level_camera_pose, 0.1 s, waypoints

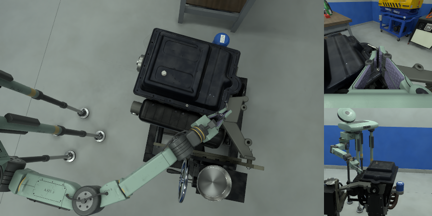R 251 864 128, 76 33 56, 59 0 -80, 4. Camera 1885, 0 99 17, 100 0 0
R563716282576533556559500420004

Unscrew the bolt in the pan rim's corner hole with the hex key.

R562716282579533551554500416000
